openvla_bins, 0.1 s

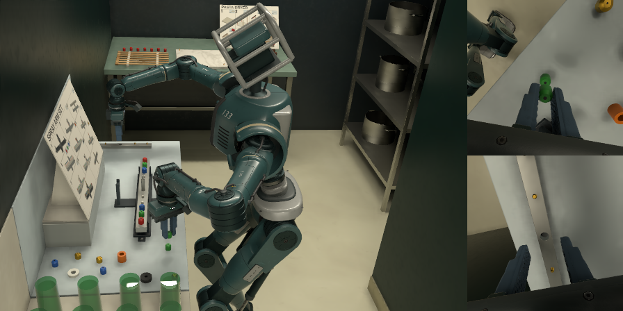R -471 -84 2053, -5 86 50, 13 51 -85, 40. L -197 235 1518, -5 87 50, -80 26 -54, 17. Base. Camera 1043, 6 -86 -50

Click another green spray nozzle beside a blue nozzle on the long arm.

128 128 128 128 128 128 94 118 112 140 128 128 128 0 128 128 128
